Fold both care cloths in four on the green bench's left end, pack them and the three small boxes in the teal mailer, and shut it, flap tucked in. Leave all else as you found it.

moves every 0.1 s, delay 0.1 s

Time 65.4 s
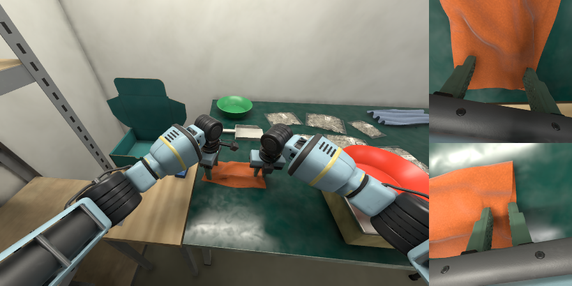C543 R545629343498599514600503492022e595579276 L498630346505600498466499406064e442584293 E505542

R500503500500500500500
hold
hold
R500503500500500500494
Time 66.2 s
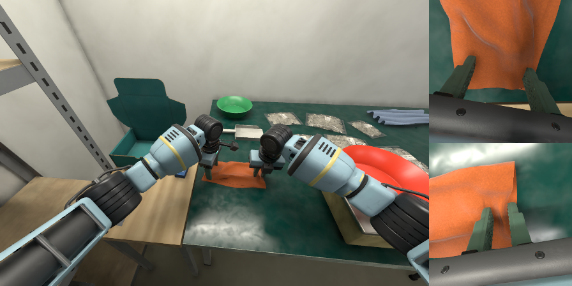C543 R544629343498599514600503492017e595580276 L498630346505600498466499406064e442584293 E505542

R496502500500500501494
R496503500
R496502500500500501497
R495502500
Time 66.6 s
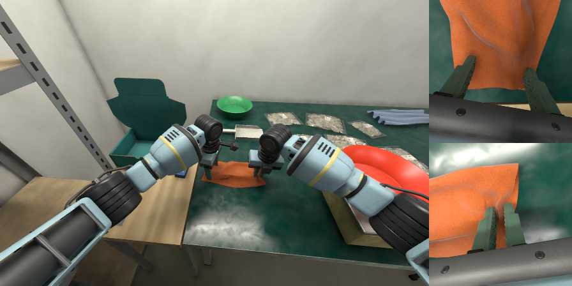C543 R543629343497599515600504492010e594580276 L498630346505600498466499406064e442584293 E505542

R495503500500499501496
R496502500
R496502500
R496503500
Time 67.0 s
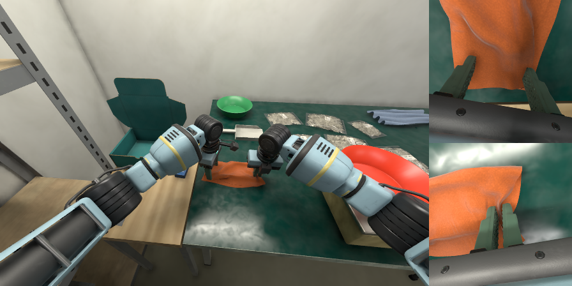C543 R542629343497599515600504492008e594580277 L498630346505600498466499406064e442584293 E505542

R496502500
hold
hold
hold
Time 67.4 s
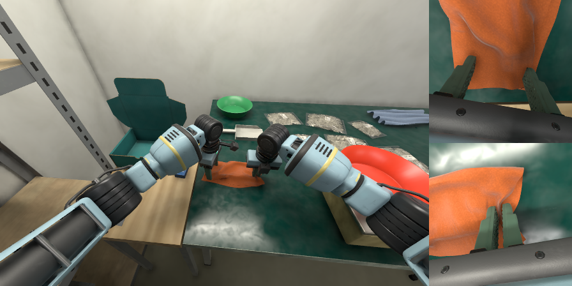C543 R542629343497599515600504492008e593580277 L498630346505600498466499406064e442584293 E505542

hold
L499498500
R498500500 L499495500500499500500
R498498500 L499490500
R498496500 L499486500500499499500
R498495501 L498483499500498499500
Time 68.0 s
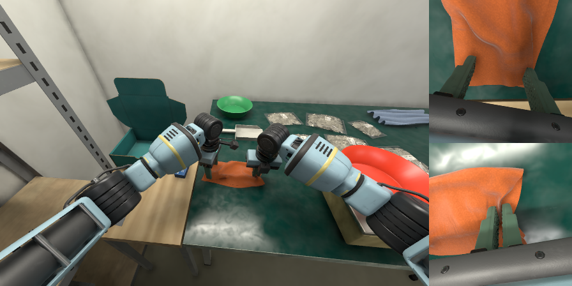C543 R541629343497599514600505492006e593580277 L498628346505600498467499406064e442583293 E505542

R498494501 L497482498500498499497
R498490501 L496483497501498499500
R498487500e502492503 L494485495501497499496
R497486500501500500500 L489486492502497499500e482502500
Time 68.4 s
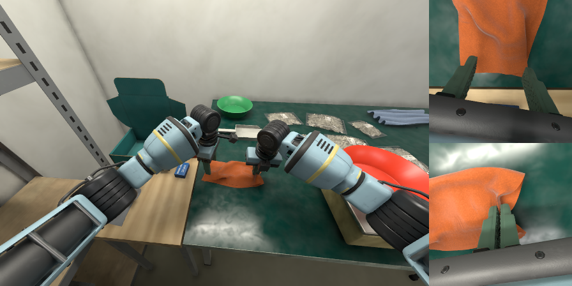C543 R540624344496599515600505492003e593577278 L496619345507600499470501405058e438582294 E505542

R496485500502500499500 L485487491503497499497e474500500
R495484500 L482488489502497498500e468496500
R495484500501501500500 L479489487502497498497e464492499
R495483500502500500500 L477490486503497499500e461489498
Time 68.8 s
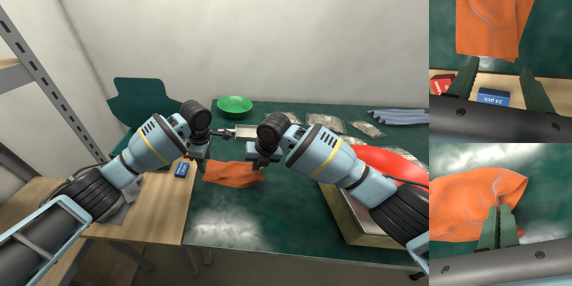C543 R539618343497599516600504492003e593575279 L490614341508600503474505403055e428581294 E505542

R495483500 L476491485503497499496e463492495
R495483500501500499500 L475492484502497499500e465496492
R495481500502500499500 L475493485502497498497e465493491
R495480500 L475495485502497499500e467494490
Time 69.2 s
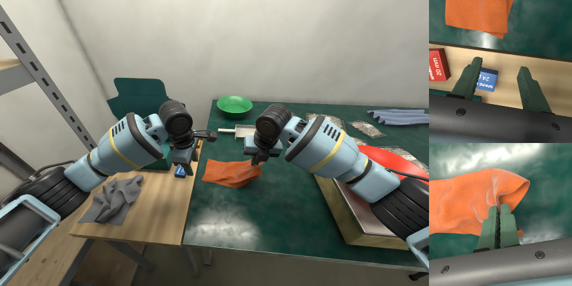C543 R536610343498598519600504492003e592571281 L478610334510599509480511403045e408577291 E505542

R495480500501501500500 L476495486502498499497e471497488
R496480500502501499500 L479496487502498499500
R497479500503500499500 L479496488502497499500
R497478500502500499500 L479498488
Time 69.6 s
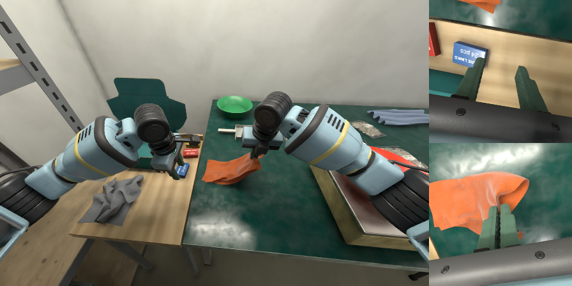C543 R535601343499597522600503492003e591567282 L468608327511598513484515402042e396577285 E505542

R496476501502500499500 L480497489501498500495
R496475501503500499500 L480497489501498500500
R497474500503500499500 L480498489501498499497
R497474500503500499500e500480504 L480498489502498499500
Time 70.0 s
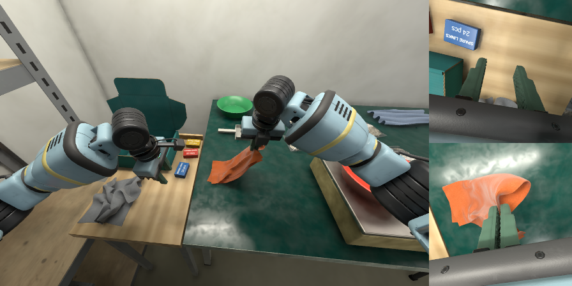C543 R533590344500596526600502492003e590562284 L459606322512598515487517402034e387576279 E505542

R497473500503500499500e502474504 L481498490502498500500
R498475500502500499500e501477503 L483499491501498500500
R498478501502500499500e498481503 L485500492501498500496
R498481501502500499500e498485502 L487500493
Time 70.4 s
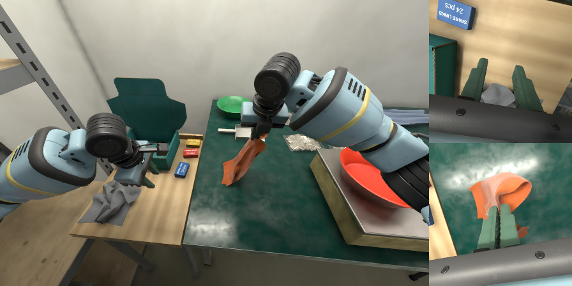C543 R532580344502596530600501492003e590554286 L452606318512598518490519402034e381575274 E505542

R498485500e499489501 L490500494500499499500
R499489500501500500500e499490501 L493500496
R500492500e501490500 L494500498501499500500
R500495500 L497500499
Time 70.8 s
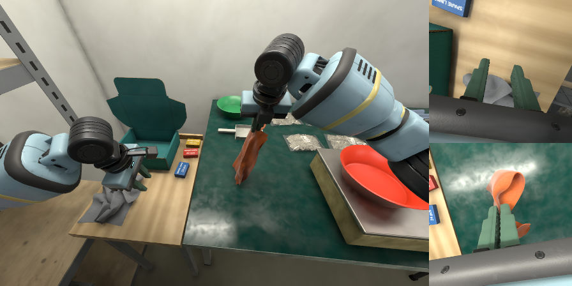C543 R531572344503595532600500492003e590547286 L447605316512597519492520402030e375573269 E505542

hold
hold
hold
hold
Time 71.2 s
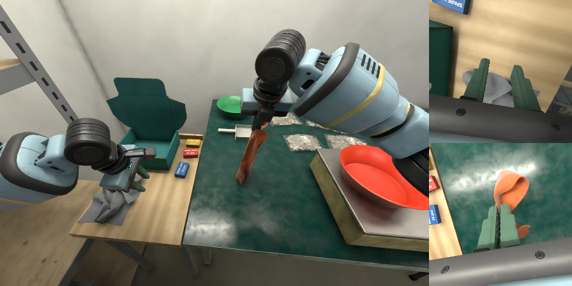C543 R531572344502595532600500492003e590547286 L446606315512597520492521403030e375573269 E505542

hold
hold
hold
hold
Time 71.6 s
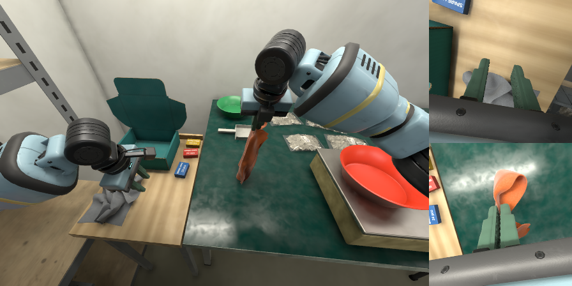C543 R531572344502595532600500492003e590547286 L446606315512597520492521403030e375573269 E505542

hold
hold
hold
hold
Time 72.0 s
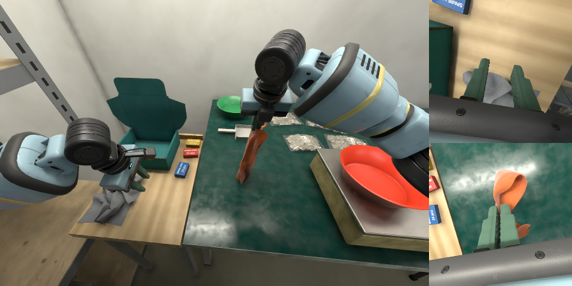C543 R531572344502595532600500492003e590547286 L446606315512597520492521403030e375573269 E505542

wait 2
R498501500
R496502500
R494503501
R492504501
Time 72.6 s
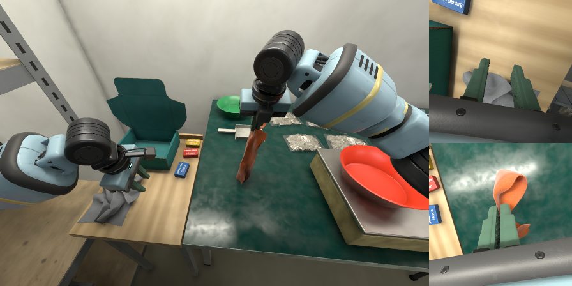C543 R530572344502595532600500492003e589547286 L446606315512597520492521403030e375573269 E505542

R490505501499500500500
R488506501
R486508501499500500500
R485509501498500500500
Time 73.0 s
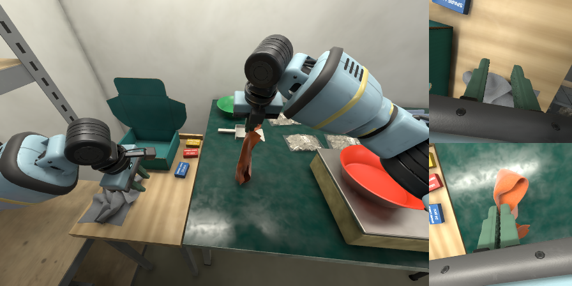C543 R525575344502595531600500492003e584548288 L446606315512597520492521403030e375573269 E505542

R484510501
R484511501499500500500
R485512501499500500500
R486512501499500500500
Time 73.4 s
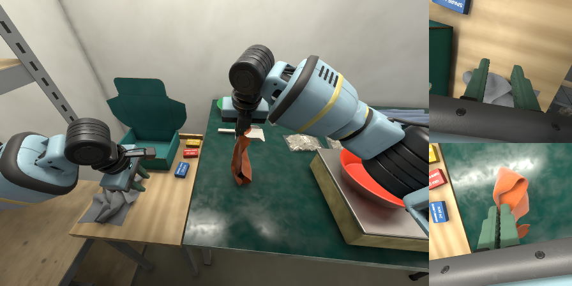C543 R518579345502596529600500492003e578550289 L446606315512597520492521403030e375573269 E505542

R486514501498500500500
R486515501
R487514501499500500500
R487514501499500500500
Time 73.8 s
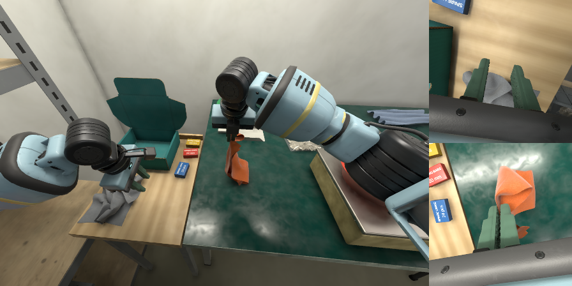C543 R512586345503596526600500492003e572553290 L446606315512597520492521403030e375573269 E505542

R486514501498500501500
R486514501
R486514501499500500500e487502501
R486514501
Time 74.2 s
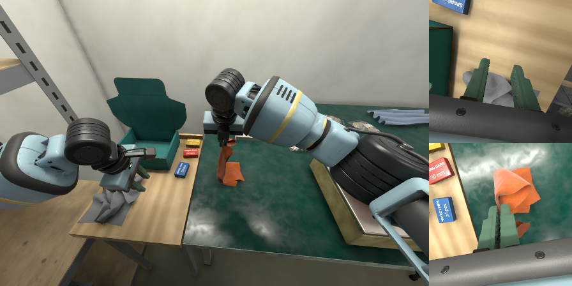C543 R506592346502597524600500492003e567555290 L446606315512597520492521403030e375573269 E505542

R486513501499500500500
R487514501
R486514501
R486514501499500500500
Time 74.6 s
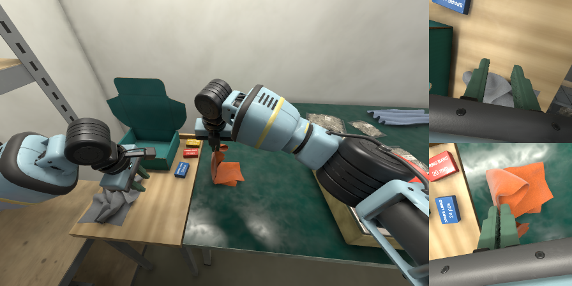C543 R500597346502597523600500492003e562556290 L446605315512597520492521403030e375573269 E505542

R486513501
R485513501499500501500
R485512501
R486511501
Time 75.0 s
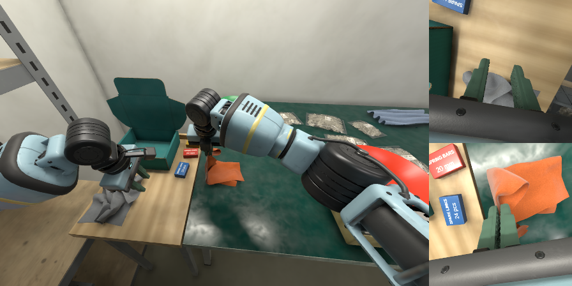C543 R493604347502598521600500492003e553559290 L446605315512597520492521403030e375573269 E505542

R487509501
R488508501
R490506501
R492505501
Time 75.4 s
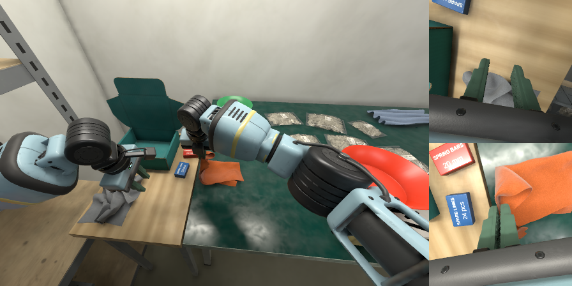C543 R488608347502598521600500492003e548560289 L446605315512597520492521403030e375573269 E505542

R494504501
R495503500
hold
hold
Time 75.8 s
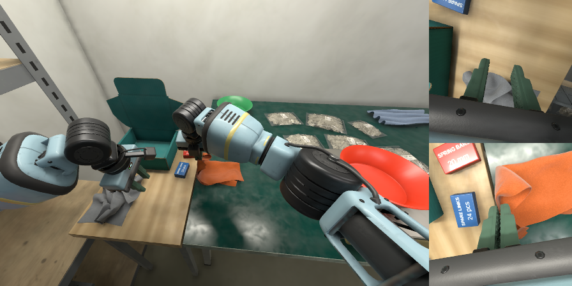C543 R485610347502598521600500492003e545560288 L446605315512597520492521403030e375573269 E505542

hold
hold
hold
R502499500
R504498500
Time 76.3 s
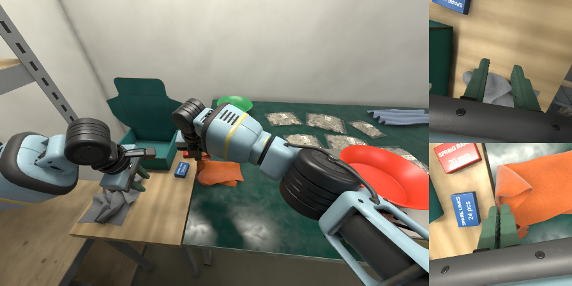C543 R485610347501598521600500492003e545560288 L446606315512597520492521403030e375573269 E505542

R507497500499500500500
R508497500
R510497499
R513497499
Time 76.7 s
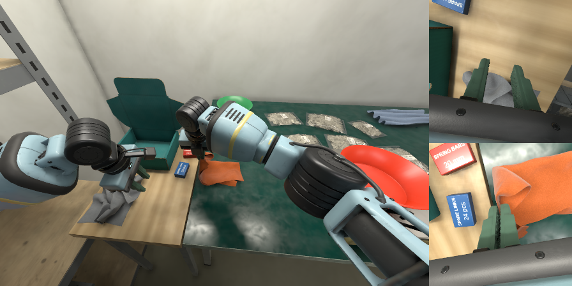C543 R489608347502598520600500492003e549561289 L446606315512597520492521403030e375573269 E505542

R515498499499500500500e515498503
R516499499
R516499499499500500500
R515500499499500501500
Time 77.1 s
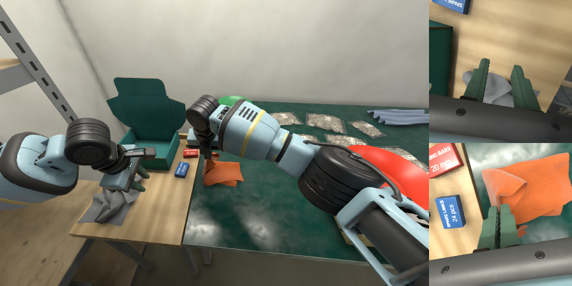C543 R495607347501598520600500492003e554560289 L446605315512597520492521403030e375573269 E505542

R515502499499500502500
R516504499499500502500
R516505499498500502500
R515506499498500502500
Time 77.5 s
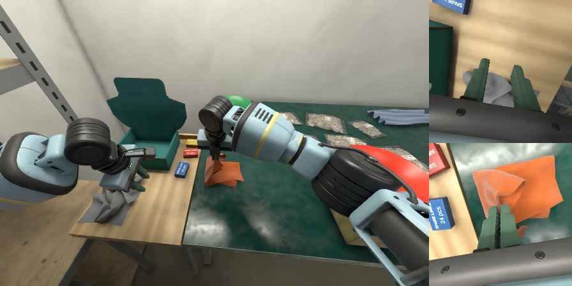C543 R503609346498598517600503492003e564563289 L446605315512597520492521403030e375573269 E505542

R514507500499500503500
R514508499499500503500
R513508499499500502500
R512509500499500502500
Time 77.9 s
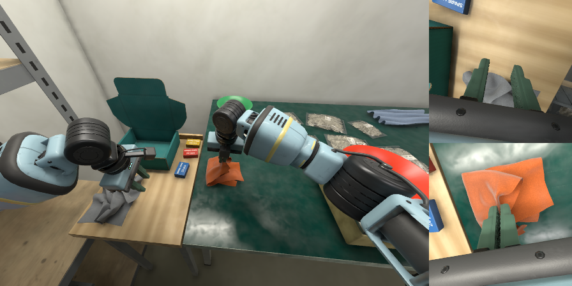C543 R508612346495599516599506492003e569565288 L446605315512597520492521403030e375573269 E505542

R512510499
R512511499499499501500
R512512500498499501500
R511512499498500502500e510504497
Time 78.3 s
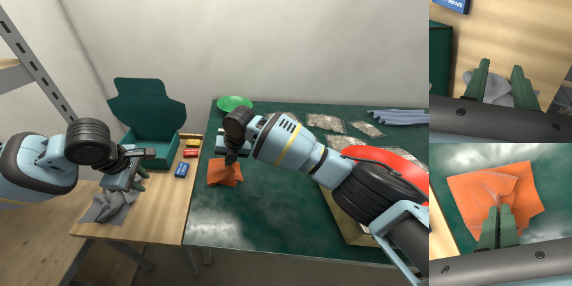C543 R514617346492599514599509493003e575569286 L446605315512597520492521403030e375573269 E505542

R510512499
R509511500499500500500
R507510500499500498500
R506508500499500498500
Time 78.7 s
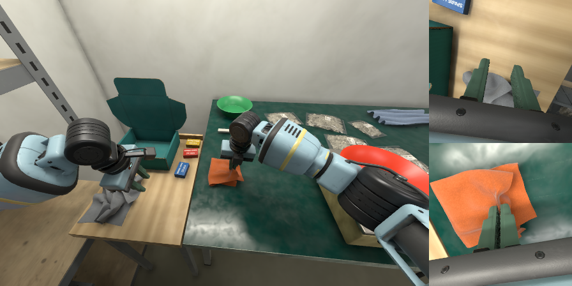C543 R518622346492599512599509492003e578571285 L446606315512597520492521403030e375573269 E505542

R504506499499500498500
R503504500499500499500
R501502500
hold
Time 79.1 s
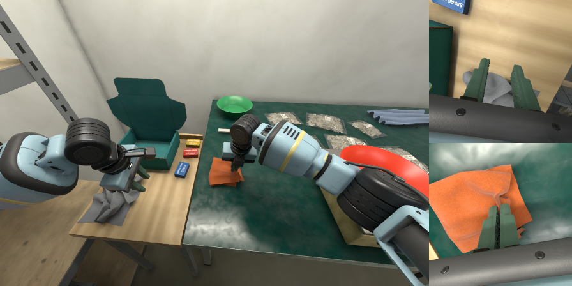C543 R519624345494599511599507492003e578571285 L446606315512597520492521403030e375573269 E505542

hold
R501502500499500499500
R501504500499500498500
R501505500499500497500
R501506500
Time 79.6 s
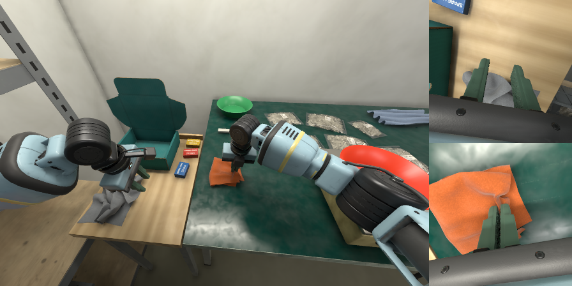C543 R520625345496599510600505492003e576572285 L446606315512597520492521403030e375573269 E505542

R501505500499500498500
R501506499498500498500
R501505499498500498500
R501505500499500498504
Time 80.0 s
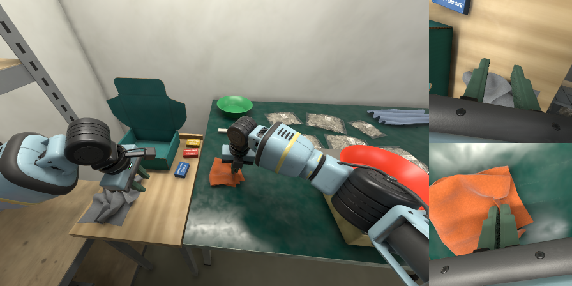C543 R520627345499600508600502492003e574572286 L446606316512597520492521403030e375573269 E505542

R502505501
R502504500500500499505
hold
R501501500500500500505
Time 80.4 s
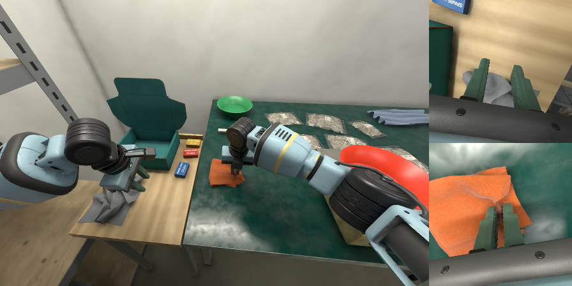C543 R521628345501600507600500492010e574572286 L446606315512597520492521403030e375573269 E505542

hold
R501500500500500500505
R502500500
R502500500500500500505
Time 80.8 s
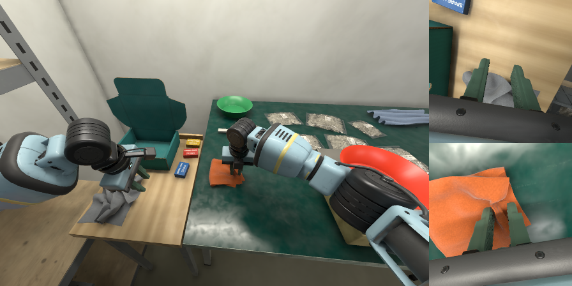C543 R521629345501600507600500492020e574572286 L446606315512597520492521403030e375573269 E505542

hold
R501500500500500500505
hold
R501500500
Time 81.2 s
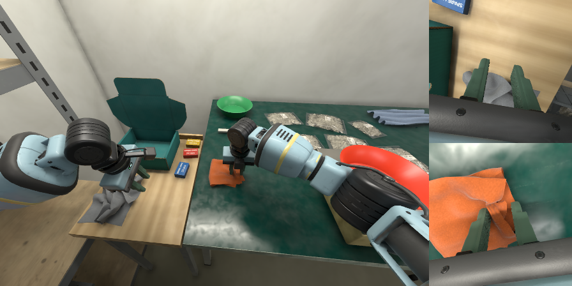C543 R522629345501600507600500492030e575572286 L446606315512597520492521403030e375573269 E505542

hold
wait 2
R500496500
R500491500
R500488500
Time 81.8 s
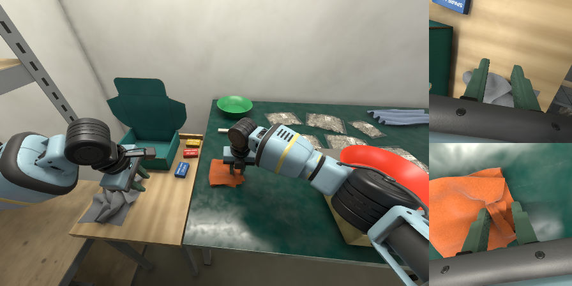C543 R522628345501600507600500492030e575572286 L446606315512597520492521403030e375573269 E505542

R499489500
R499489500
R498490500500500500494
R496494502
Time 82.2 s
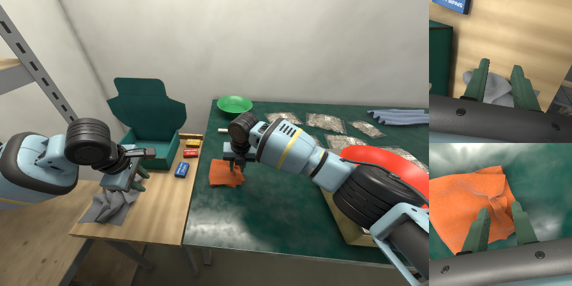C543 R522623345501600507600500492030e576570286 L446606315512597520492521403030e375573269 E505542

R493498503499500499494
R491500503498500499500
R491501503498500499494
R491501503499500499500
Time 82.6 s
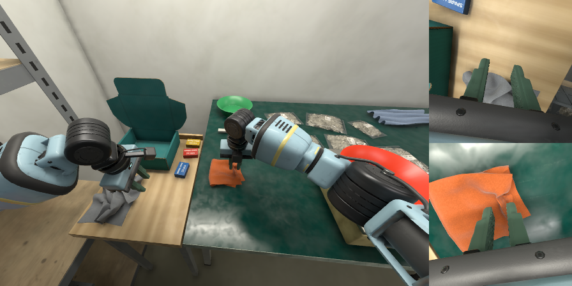C543 R519621346502600505600499492018e571569287 L446606315512597520492521403030e375573269 E505542

R491501503499500499496
R491500503499500499500
R492501503
R495505502500500499500
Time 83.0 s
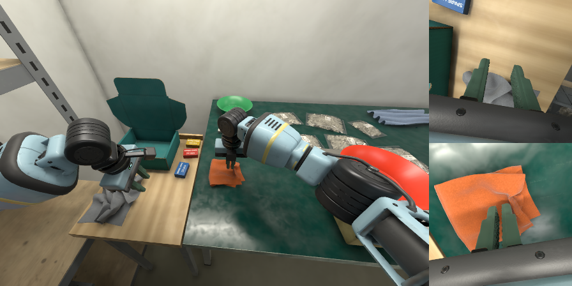C543 R515622348503600503600497492006e564567288 L446606315512597520492521403030e375573269 E505542

R499509501
R500510501
R500510500
R500511499e500501500
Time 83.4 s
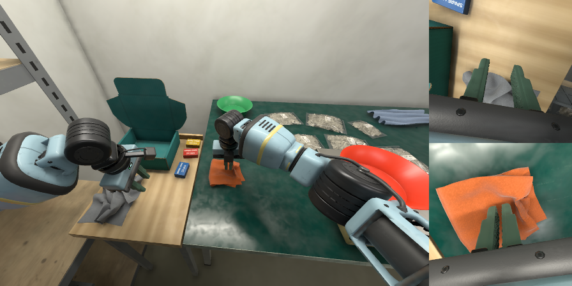C543 R514625348504600503600496492006e562569288 L446606315512597520492521403030e375573269 E505542

R501510500500500500507
R502505501
R503502500500500500507
R504500499
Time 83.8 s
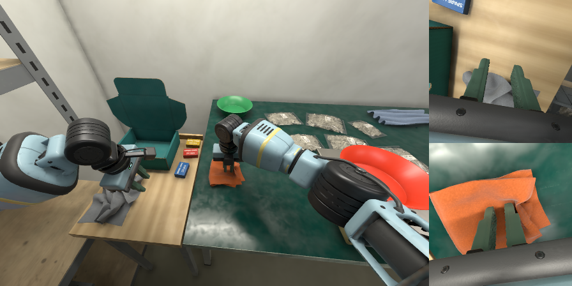C543 R514629348504600503600496492019e562569288 L446606315512597520492521403030e375573269 E505542

R504500499500500500507
R504500500
R504500500500500500507
R503500500
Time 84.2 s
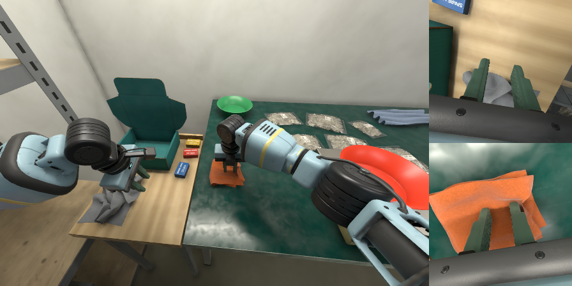C543 R516629348504600503600496492032e564569288 L446606315512597520492521403030e375573269 E505542

R504501500500500500507
R504501500
R504500499500500500507
R504500499
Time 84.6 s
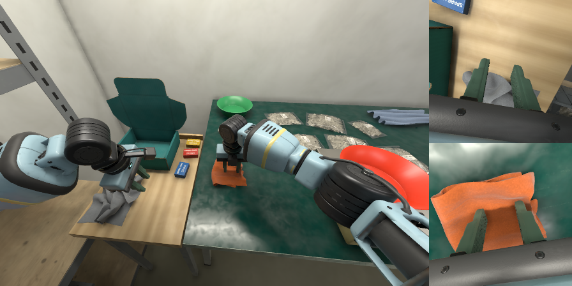C543 R518629348504600504600496492045e566570287 L446606315512597520492521403030e375573269 E505542

R504500500
hold
R501501500
hold
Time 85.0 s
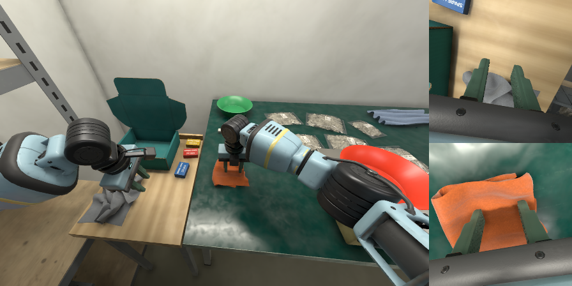C543 R519629348504600504600496492046e567570287 L446606315512597520492521403030e375573269 E505542

hold
R500501500500500501500
R500501500500500502500
R500501500500500502500
R500501500500500502500
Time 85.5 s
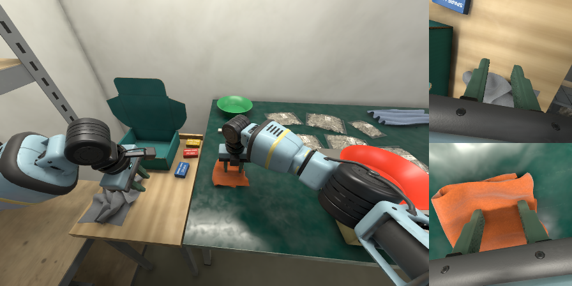C543 R519629348502600504600498492046e568570287 L446606315512597520492521403030e375573269 E505542

R498501500
R495501501
R493501501
R493501501
